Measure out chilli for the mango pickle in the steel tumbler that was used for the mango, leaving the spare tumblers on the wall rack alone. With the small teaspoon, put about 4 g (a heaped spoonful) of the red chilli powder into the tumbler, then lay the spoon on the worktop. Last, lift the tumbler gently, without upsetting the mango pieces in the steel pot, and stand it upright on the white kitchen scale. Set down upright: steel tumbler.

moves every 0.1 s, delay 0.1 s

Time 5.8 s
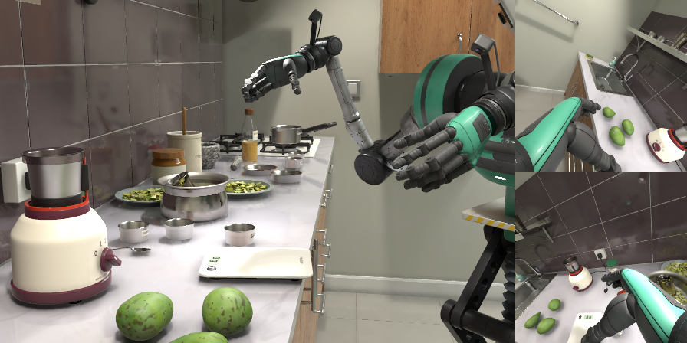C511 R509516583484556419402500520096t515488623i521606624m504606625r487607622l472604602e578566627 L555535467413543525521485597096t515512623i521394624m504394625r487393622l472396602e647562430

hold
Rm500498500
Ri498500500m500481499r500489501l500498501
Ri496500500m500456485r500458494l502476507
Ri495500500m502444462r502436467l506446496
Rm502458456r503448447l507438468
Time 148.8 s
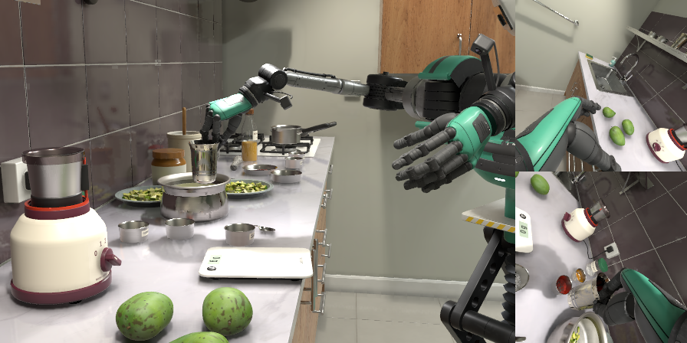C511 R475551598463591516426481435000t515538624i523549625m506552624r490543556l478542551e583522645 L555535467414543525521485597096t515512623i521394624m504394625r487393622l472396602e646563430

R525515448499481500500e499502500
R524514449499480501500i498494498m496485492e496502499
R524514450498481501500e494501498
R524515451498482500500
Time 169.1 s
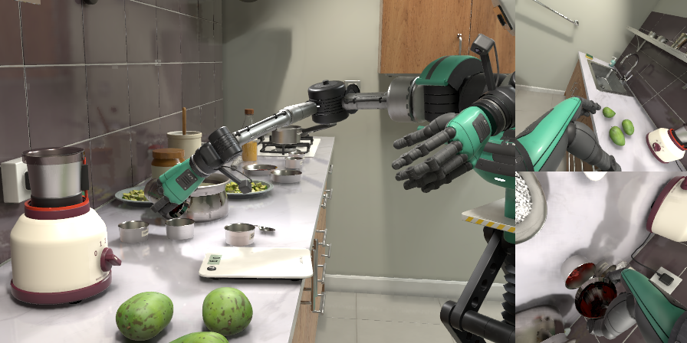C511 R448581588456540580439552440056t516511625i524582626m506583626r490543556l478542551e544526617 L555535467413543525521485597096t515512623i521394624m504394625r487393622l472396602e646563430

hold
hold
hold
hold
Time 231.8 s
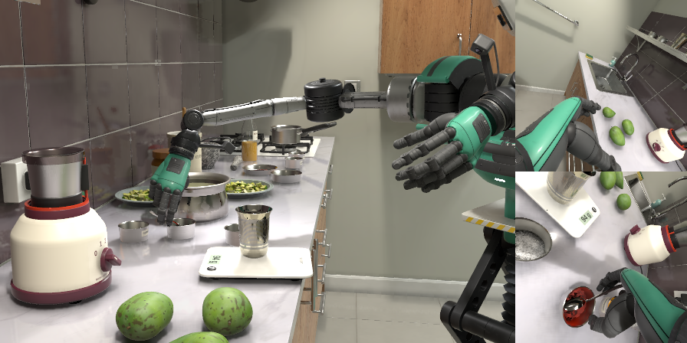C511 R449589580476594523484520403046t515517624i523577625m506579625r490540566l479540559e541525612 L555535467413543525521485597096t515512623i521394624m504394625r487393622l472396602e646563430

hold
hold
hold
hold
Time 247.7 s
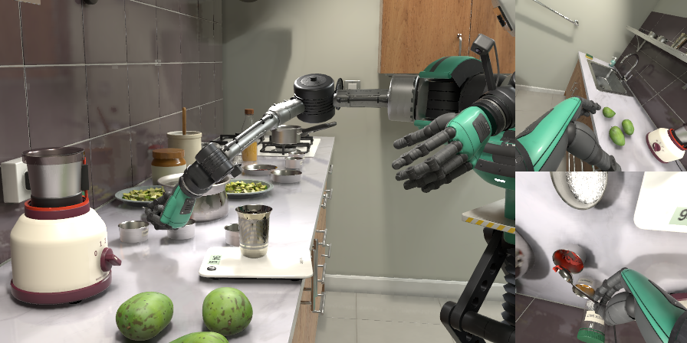C511 R443582564419512557500598480000t515540624i524553625m505551624r489543556l478542551e534522595 L555535467413543525521485597096t515512623i521394624m504394625r487393622l472396602e646563430

R506491504484500512500e512498529
R506491504484500512500
R506491504484499512500
R506491504484499512500
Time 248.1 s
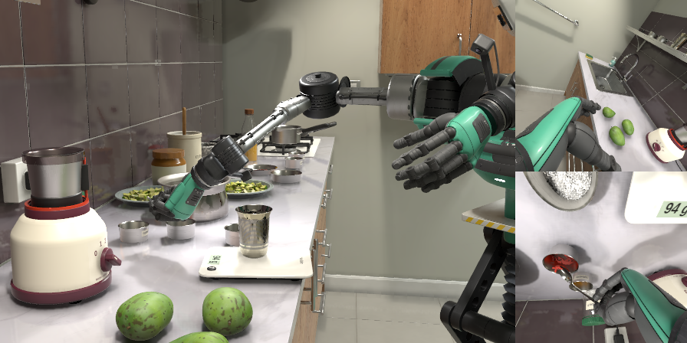C511 R445577566417510554482588456000t515540623i524553625m505551624r489543556l478542551e539521609 L555535467413543525521485597096t515512623i521394624m504394625r487393622l472396602e646563430

R506492505484500513500
R507494506485500513500t500516494i498492497m501493496
R508496507485500512500
R509497509484499512500
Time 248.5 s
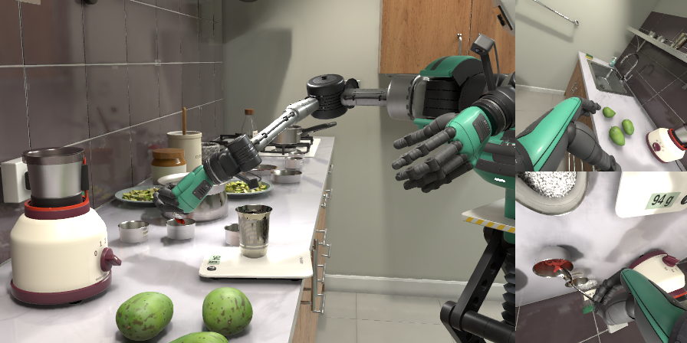C511 R447574568415508552468572438000t515540624i524553625m506552625r489543556l478542551e545523618 L555535467414543525521485597096t515512623i521394624m504394625r487393622l472396602e646563430

R510499510484499512500
R510499510485500512500
R509500508488500510500
R506499505491500508500
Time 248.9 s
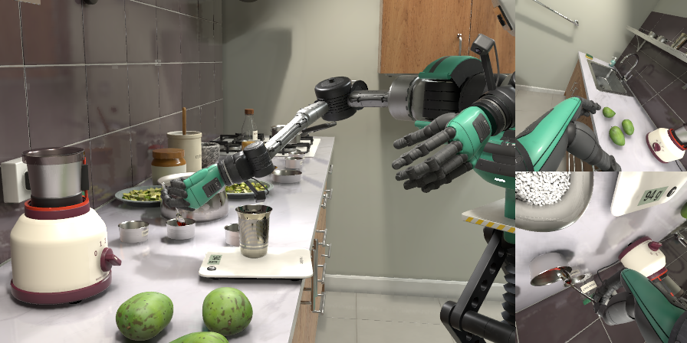C511 R451574571414506551460553426000t515540624i524552625m507552625r489543556l478542551e550525624 L555535467413543525521485597096t515512623i521394624m504394625r487393622l472396602e646563430

R503500503495500504500
hold
hold
hold
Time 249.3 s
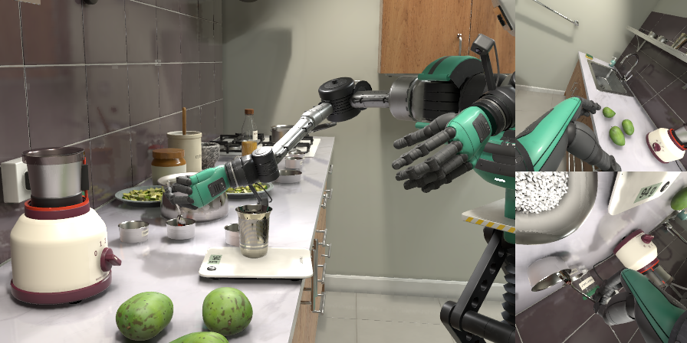C511 R452574572414505550456543421000t515540624i524552625m507552625r489543556l478542551e552525627 L555535467413543525521485597096t515512623i521394624m504394625r487393622l472396602e646563430

hold
hold
hold
hold
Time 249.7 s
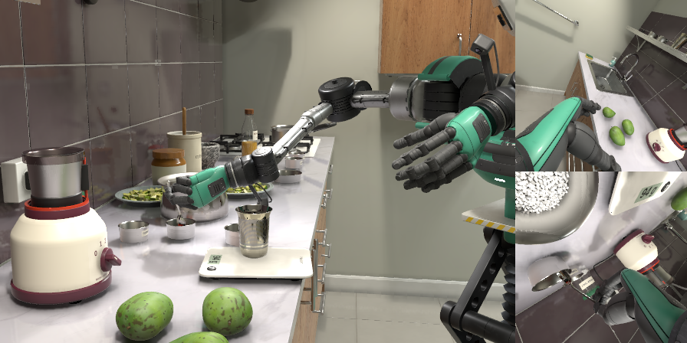C511 R452574573414504551456544421000t515540624i524552625m507552625r489543556l478542551e552525627 L555535467413543525521485597096t515512623i521394624m504394625r487393622l472396602e646563430

hold
hold
R501500500
R501504500501500500500
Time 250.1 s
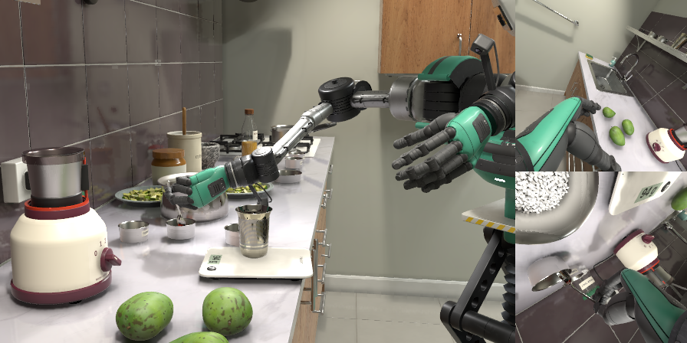C511 R452574573414504551456544421000t515540624i524552625m507552625r489543556l478542551e552525627 L555535467413543525521485597096t515512623i521394624m504394625r487393622l472396602e646563430

R500508501503500499500t501517493
R498512500507500496500
R497512498511500493500
R496511496513500490500
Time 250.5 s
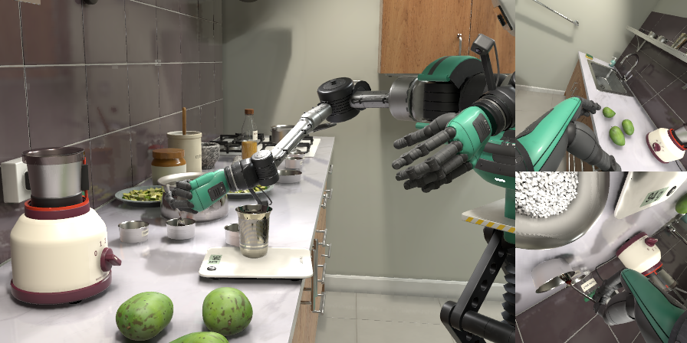C511 R452577573414504551457548424000t515540624i524552625m507552625r489543556l478542551e551525625 L555535467413543525521485597096t515512623i521394624m504394625r487393622l472396602e646563430

R495509494514500489500
R495509494515500488500
R495509494515500488500e486494483
R495510495514500489500
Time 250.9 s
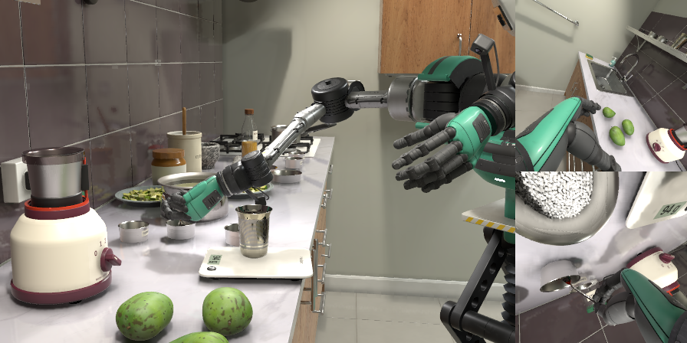C511 R450582570414506551467570437000t515540624i524552625m507552625r489543556l478542551e545525618 L555535467413543525521485597096t515512623i521394624m504394625r487393622l472396602e646563430

R495509495514500490500
R497511496513501489500
R497511497513501489500
R497510497514501489500
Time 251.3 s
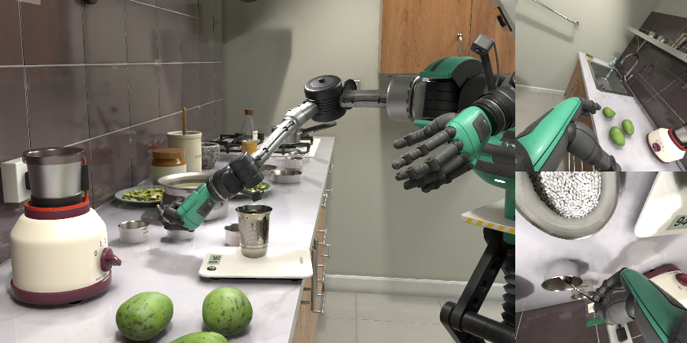C511 R448585569415508553477583450000t515540624i524552625m507552625r489543556l478542551e541524612 L555535467413543525521485597096t515512623i521394624m504394625r487393622l472396602e645563430

R497509497515500489500
R497506496515500489500
R497504496515500488500
R496501495516501488500
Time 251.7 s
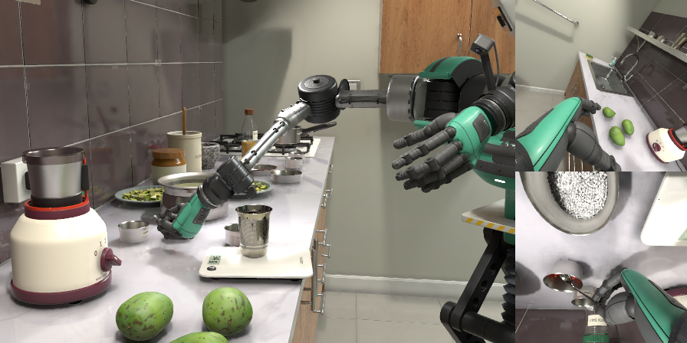C511 R447590568417510555490594468000t515540624i524553625m507552625r489543556l478542551e536523603 L555535467413543525521485597096t515512623i521394624m504394625r487393622l472396602e645563430

R496500495516501488500
R497499495515501488500
R497498495515500488500
R497497496515500488500
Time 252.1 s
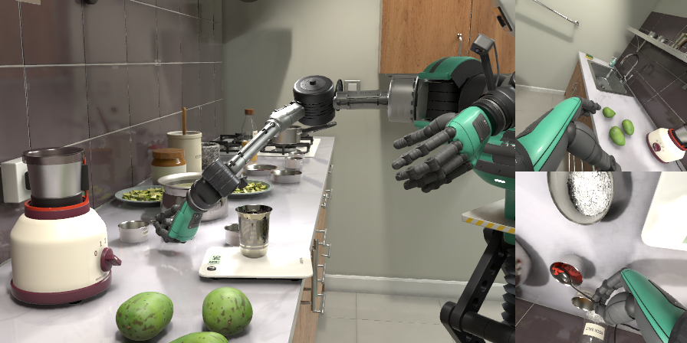C511 R446590566419511557506599490000t515540624i524553625m507552625r489543556l478542551e533524592 L555535467413543525521485597096t515512623i521394624m504394625r487393622l472396602e645563430

R497495496515500489500t502517493
R498495497513501491500
R499496497509501493500
R500498498505500496500
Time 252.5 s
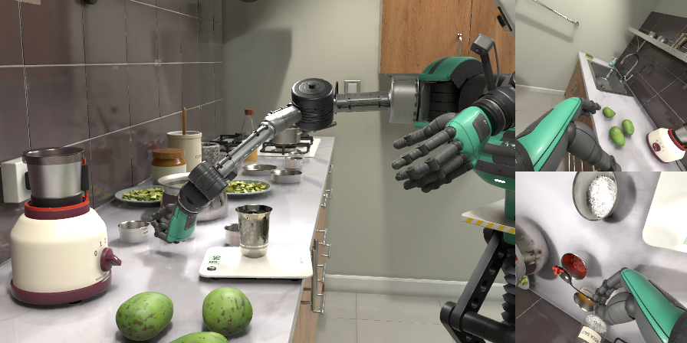C511 R445589564420511559521597510000t516540624i524553625m507552625r489543556l478542551e531525581 L555535467413543525521485597096t515512623i521394624m504394625r487393622l472396602e645563430

hold
hold
R500499501
hold
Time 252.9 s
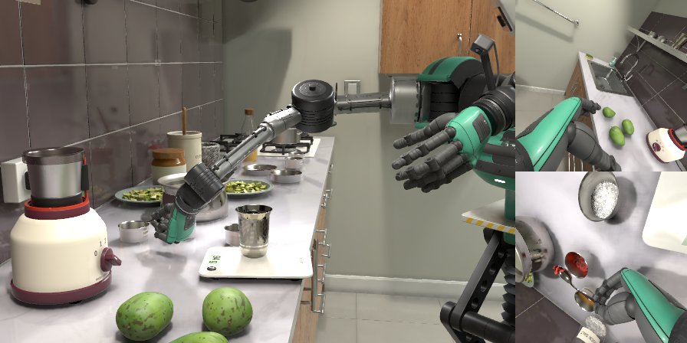C511 R445589564420511560525596515000t516540624i524553625m507552625r489543556l478542551e531526579 L555535467413543525521485597096t515512623i521394624m504394625r487393622l472396602e645563430

hold
R503494496501501500500
R506487492502501500500
R511479486503501500500e500488496
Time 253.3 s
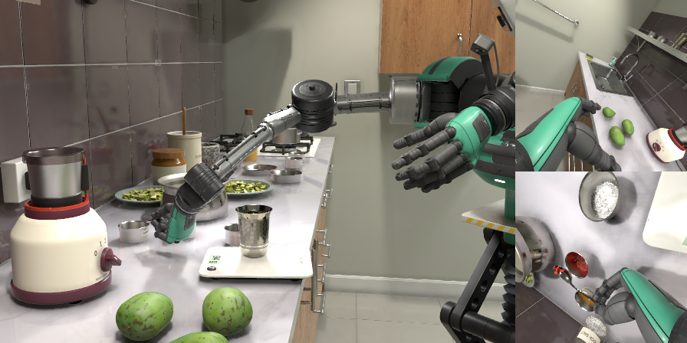C511 R445588564421511560525596515000t516540624i524553625m507552625r489543556l478542551e531526579 L555535467414543525521485597096t515512623i521394624m504394625r487393622l472396602e645563430

R515475482503501500500e500486496
R519472477503501499500e500484493
R522473473502502499500
R524476470501502500500
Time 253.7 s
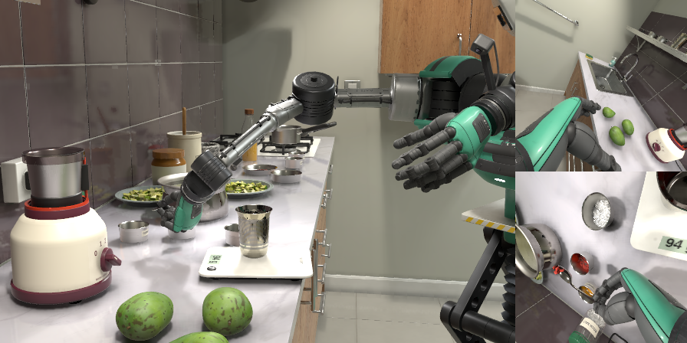C511 R451579557421509561525595518000t516540624i524553625m507552625r489543556l478542551e531520577 L555535467413543525521485597096t515512623i521394624m504394625r487393622l472396602e646563430

R525480467500502501500
R526485466499503502500
R526487464497503502500
R527490465497502503500
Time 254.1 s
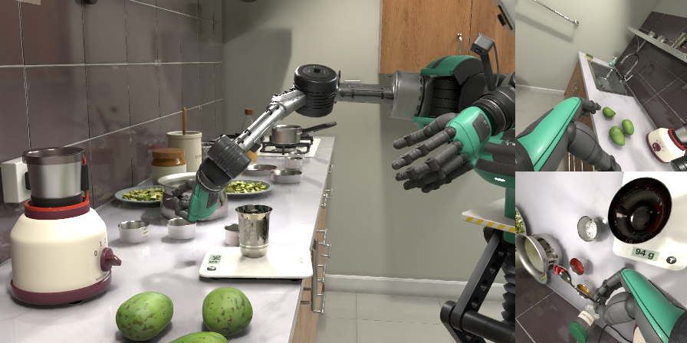C511 R461570544423509563525595518000t516540624i524553625m507552625r489543556l478542551e531517573 L555535467413543525521485597096t515512623i521394624m504394625r487393622l472396602e646563430

R527491465496502504500e502494483
R526492466494502505500e502493483
R524491468492502507500
R522491471490502509500
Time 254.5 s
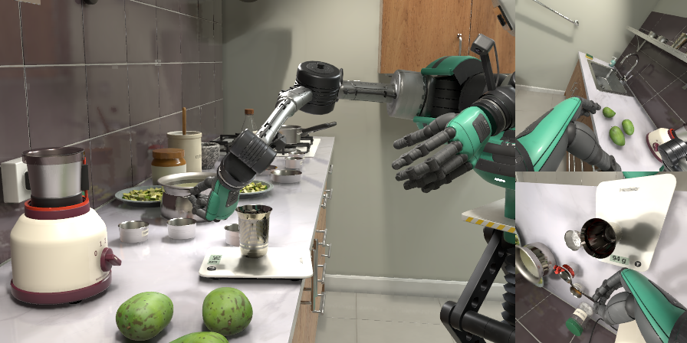C511 R472566530424509564521597512000t516540624i524553625m507552625r489543556l478542551e532514566 L555535467413543525521485597096t515512623i521394624m504394625r487393622l472396602e646563430

R520490475488502511500
R517489482487501512500
R515489488486500513500
R512489495485500514500
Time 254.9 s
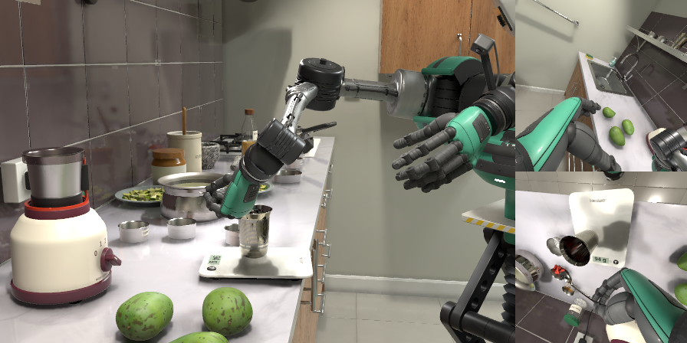C511 R480563520424508565507600495000t516540624i524553625m507552625r489543556l478542551e532513565 L555535467413543525521485597096t515512623i521394624m504394625r487393622l472396602e646563430

R510488499485500514500
R507488504485500514500
R506488506485500514500e500494523
R506489507485500514500e501495523
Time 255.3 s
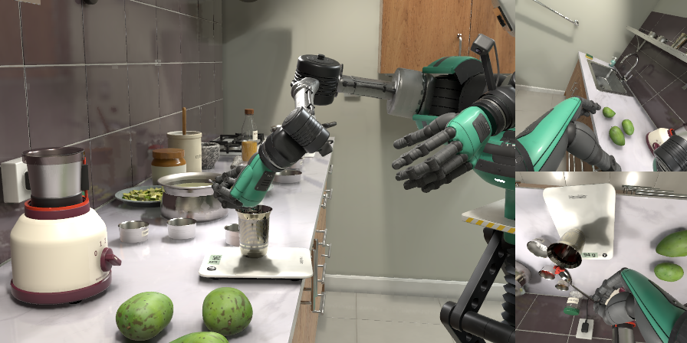C511 R484558519423507563488596475000t516540624i524553625m507552625r489543556l478542551e532511572 L555535467413543525521485597096t515512623i521394624m504394625r487393622l472396602e646563430

R507489507486500514500e502495522
R508490508486500514500i498493498m498493497
R508490508485500514500
R509491509485500514500
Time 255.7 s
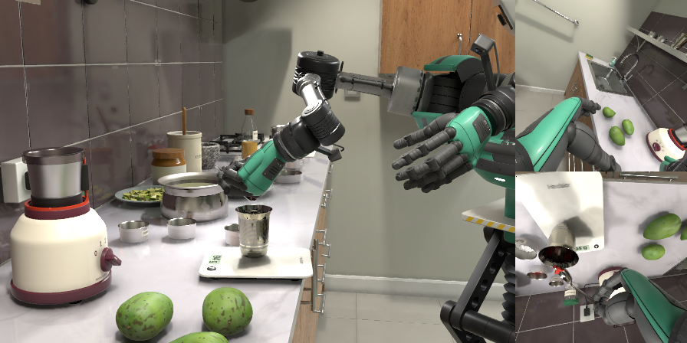C511 R487553522422505562471585456000t516540624i524553626m507552625r489543556l478542551e532509582 L555535467414543525521485597096t515512623i521394624m504394625r487393622l472396602e646563430

R510493511485500514500
R511494512486500514500
R511495512486500514500
R512495512486500514500
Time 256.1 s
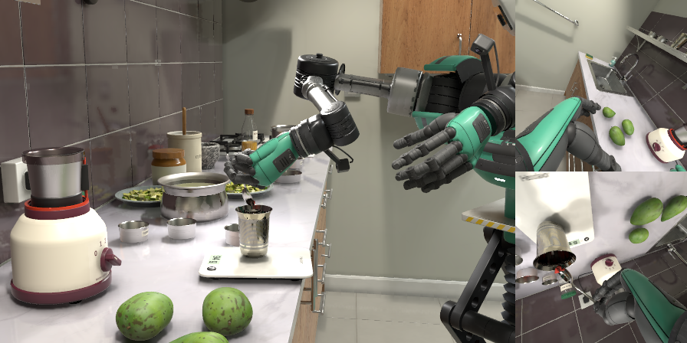C511 R491550526421504561456566439000t516541623i524553626m506552625r489543556l478542551e534511591 L555535467414543525521485597096t515512623i521394624m504394625r487393622l472396602e646563430

R512495512486500514500
R511495512486500513500
R510496510487500512500e503504512
R508497508490501510500e503502508
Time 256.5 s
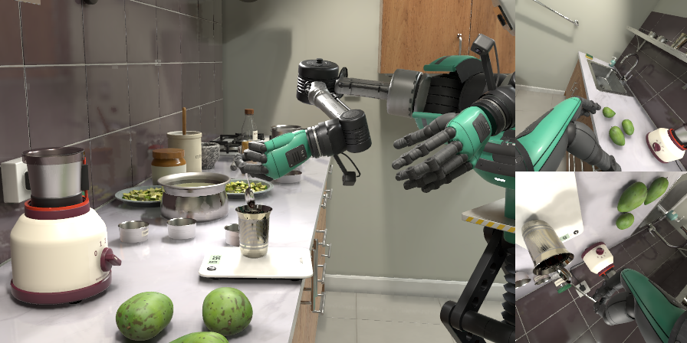C511 R495548531420502561446543428000t516541623i524553626m506552625r489543556l478542551e535513599 L555535467413543525521485597096t515512623i521394624m504394625r487393622l472396602e646563430

R506498506493500507500e502502505
R503498503497500504500t501516494i498492496
hold
hold
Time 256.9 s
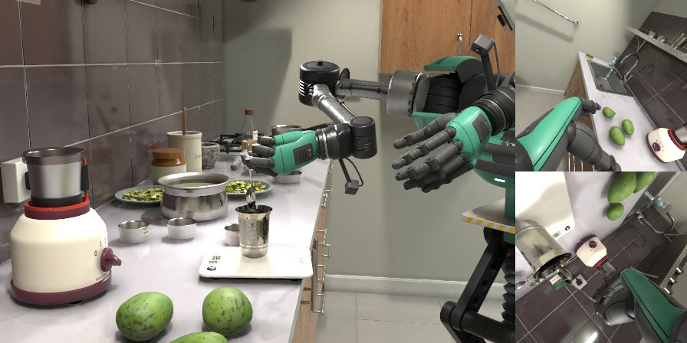C511 R498547534420500561442529424000t515540624i524553626m506552625r489543556l478542551e536514601 L555535467414543525521485597096t515512623i521394624m504394625r487393622l472396602e646563430

hold
R496492504
R490484509
R480481519501499499500
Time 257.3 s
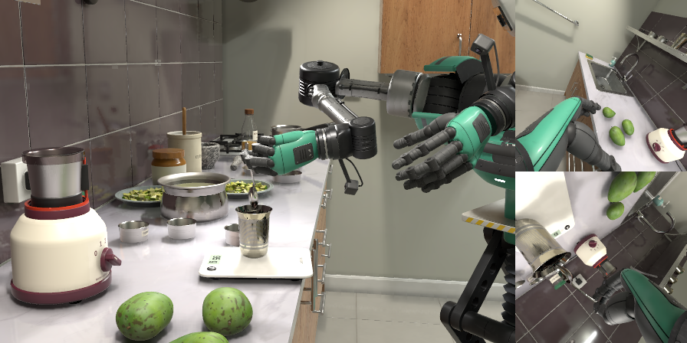C511 R497546534421500561442529424000t515540624i524553625m506552625r489543556l478542551e536514602 L555535467413543525521485597096t515512623i521394624m504394625r487393622l472396602e646563430

R471485528502498498500
R463495536503497497500
R459505538503497498500
R458515539502497498500
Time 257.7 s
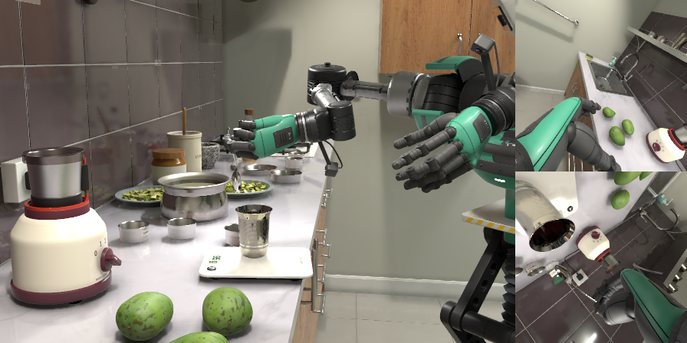C511 R486541544419500559444532424000t515540624i524553625m506552625r489543556l478542551e543516615 L555535467413543525521485597096t515512623i521394624m504394625r487393622l472396602e646563430

R458520538502497498500
R459523537503497497500
R461526537503497497500
R461528536503496498500
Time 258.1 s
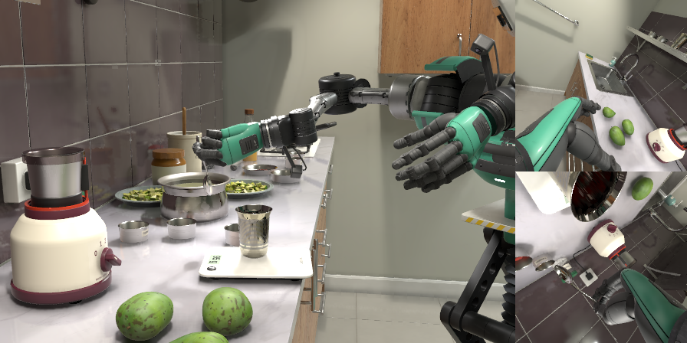C511 R469548558417501556448536423000t515540624i524553625m506552625r489543556l478542551e551522626 L555535467414543525521485597096t515512623i521394624m504394625r487393622l472396602e646563430

R462530535502496498500
R466532532502497498500
R471534527502498498500
R480535518
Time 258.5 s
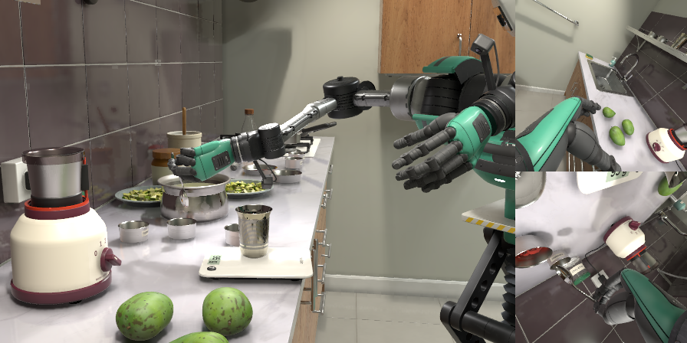C511 R454559572415501553451540422000t515540624i524553625m506552625r489543556l478542551e555524629 L555535467413543525521485597096t515512623i521394624m504394625r487393622l472396602e646563430

R489532509501498499500
R497525503
R500517500
R500509500
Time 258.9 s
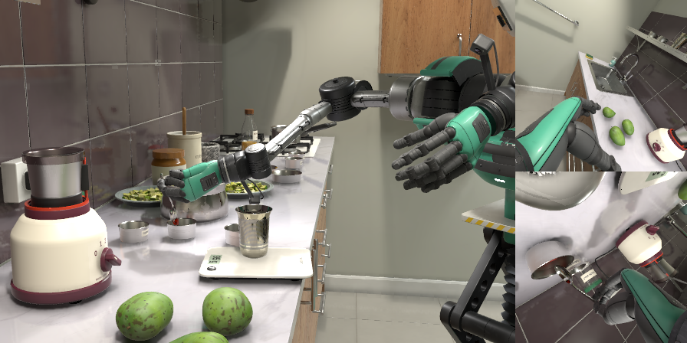C511 R448572577414501552453542422000t515540624i524553625m506552625r489543556l478542551e552525627 L555535467414543525521485597096t515512623i521394624m504394625r487393622l472396602e646563430

hold
R500500499
hold
hold
hold
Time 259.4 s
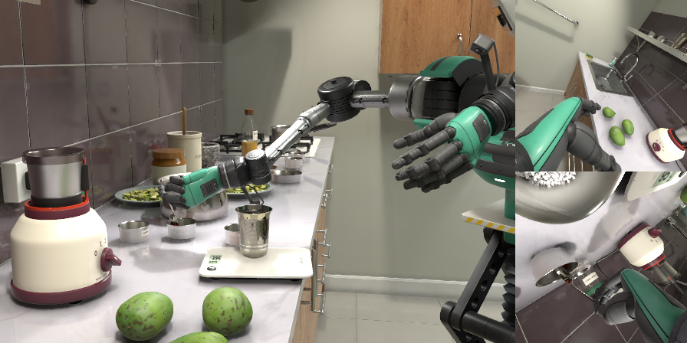C511 R448574577414502552454542422000t515540624i524553625m506552625r489543556l478542551e552525626 L555535467413543525521485597096t515512623i521394624m504394625r487393622l472396602e646563430

R502504499501500499500
R502508498503500497500
R502511497507500495500
R500511495510500492500
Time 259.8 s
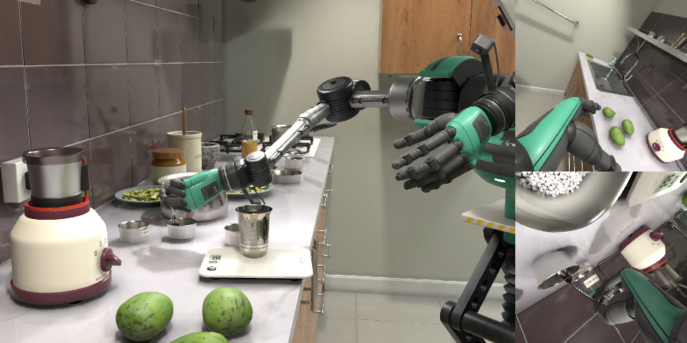C511 R448576577414502552455545423000t515540624i524553625m506552625r489543556l478542551e551525626 L555535467413543525521485597096t515512623i521394624m504394625r487393622l472396602e646563430

R499511494513500490500
R497509493514500489500
R497509493515500488500
R497509493515501489500
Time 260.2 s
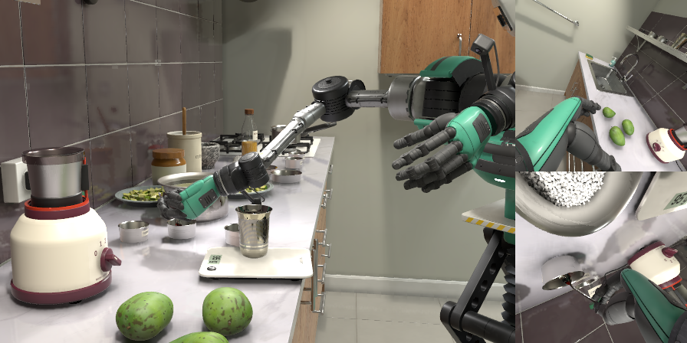C511 R447581574415504552464566435000t515540624i524553625m506553625r489543556l478542551e546524620 L555535467413543525521485597096t515512623i521394624m504394625r487393622l472396602e646563430

R497510493514501489500
R497511494513500489500
R498511495513500489500
R499511496514500490500
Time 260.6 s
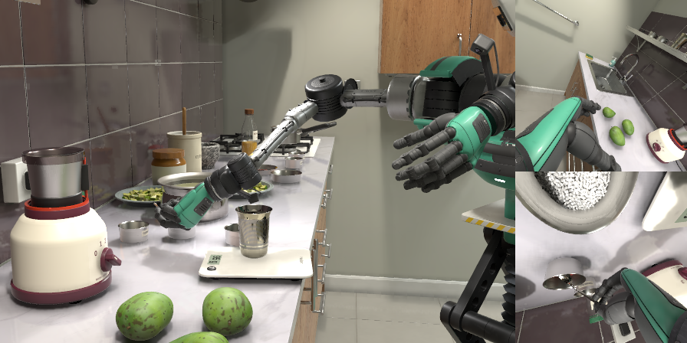C511 R446585572415506553473581447000t515540624i524553625m506553625r489543556l478542551e542523614 L555535467413543525521485597096t515512623i521394624m504394625r487393622l472396602e646563430

R499510496514500490500
R499508496514501489500
R497505496515501488500
R497503495515501488500
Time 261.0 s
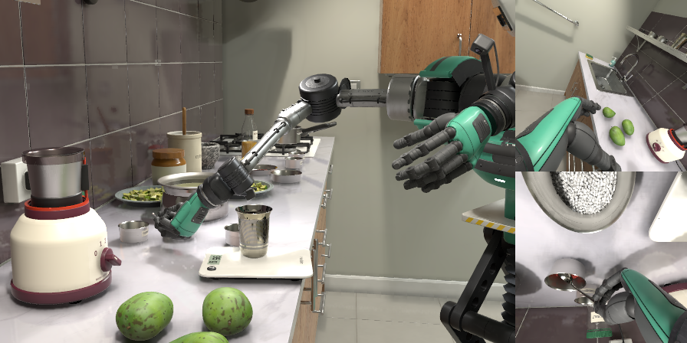C511 R446589570417508555486593465000t515541624i524553625m506552625r489543556l478542551e538523606 L555535467413543525521485597096t515512623i521394624m504394625r487393622l472396602e646563430

R496501495516500488500t500516494i498492498m500492496
R497500495516500488500
R497499495516501488500e493505474
R497498496515501488500
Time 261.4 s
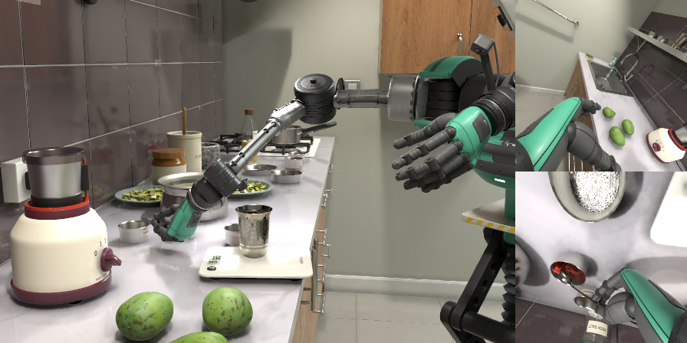C511 R445590568418509556502599487000t515540624i525553626m507552625r489543556l478542551e534523596 L555535467413543525521485597096t515512623i521394624m504394625r487393622l472396602e646563430

R497497496515501488500
R497495496515500489500
R499496496512500491500
R499496497509500493500
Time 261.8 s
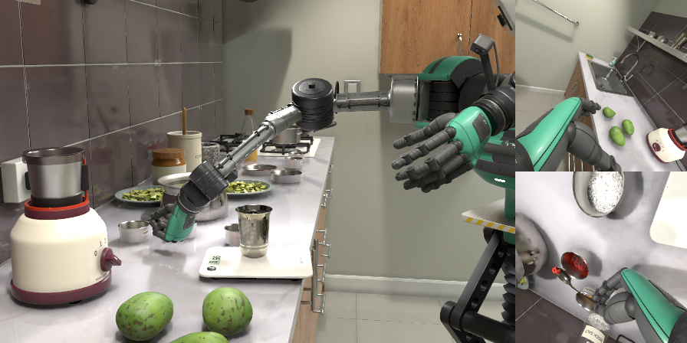C511 R443589567419510558518598508000t515540624i525553626m507552625r489543556l478542551e532525585 L555535467413543525521485597096t515512623i521394624m504394625r487393622l472396602e646563430

R500497499505501496500
hold
hold
R500500500
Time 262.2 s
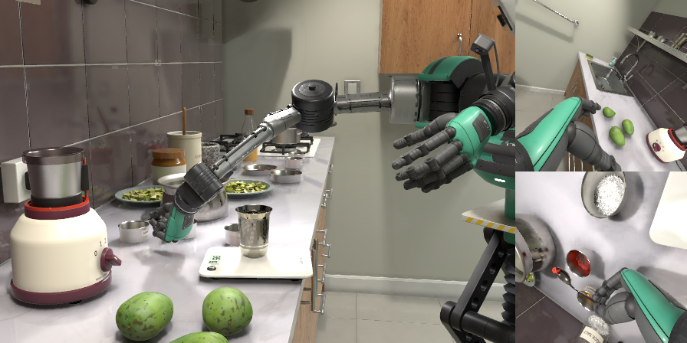C511 R443589566420510559522596514000t515540624i525553626m507552625r489543556l478542551e531526580 L555535467413543525521485597096t515512623i521394624m504394625r487393622l472396602e646563430

hold
hold
R503493497501500500500t501516493m498492495
R507487492501500499500
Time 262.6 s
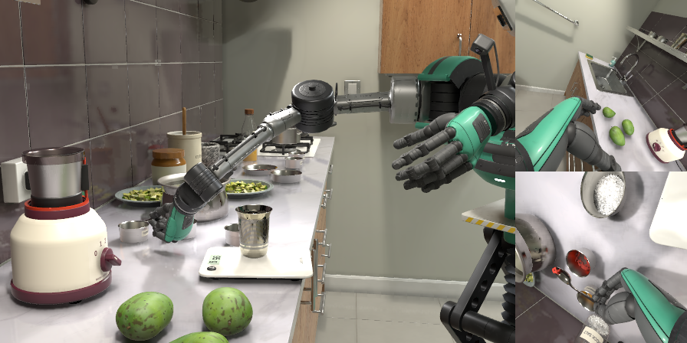C511 R443589566420510559522596514000t515540624i525553626m507552625r489543556l478542551e531526580 L555535467413543525521485597096t515512623i521394624m504394625r487393622l472396602e646563430

R511479486502501498500
R515475481502502498500
R519473475502502499500
R522473472502502499500
